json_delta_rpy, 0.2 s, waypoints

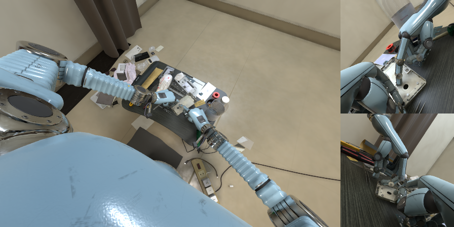R 533 63 272, 4 24 -97, 60 77 21, 0, tips 34 119 86, 32 167 127, 6 63 69, -9 58 62, -21 58 56. L 532 180 290, -5 3 -100, -80 60 6, 0, tips 16 -74 126, 18 -102 127, 4 -68 81, -9 -63 72, -21 -61 63. Camera 275 28 925, 31 19 -93, 52 -86 0

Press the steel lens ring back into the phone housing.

{"right": {"position": {"x": -4.2, "y": -2.4, "z": 0.0}, "rotation": {"roll": -3.8, "pitch": 2.1, "yaw": -0.6}, "thumb": {"thumb_x": -0.2, "thumb_y": -0.2, "thumb_z": 0.6}, "index": {"index_x": -4.1, "index_y": -17.6, "index_z": 8.7}, "middle": {"middle_x": 0.0, "middle_y": 0.0, "middle_z": -0.1}, "ring": {"ring_x": -0.4, "ring_y": -0.1, "ring_z": 0.8}, "little": {"little_x": 0.7, "little_y": 0.1, "little_z": -0.4}}, "left": {"position": {"x": -1.0, "y": 1.9, "z": -6.0}, "rotation": {"roll": 0.4, "pitch": 0.4, "yaw": -0.3}, "thumb": {"thumb_x": -0.5, "thumb_y": -0.5, "thumb_z": -0.3}, "index": {"index_x": -4.1, "index_y": -6.4, "index_z": 3.2}, "middle": {"middle_x": -1.8, "middle_y": -1.2, "middle_z": 1.1}, "ring": {"ring_x": -0.6, "ring_y": -0.2, "ring_z": 0.2}, "little": {"little_x": 0.8, "little_y": -0.1, "little_z": 0.0}}}
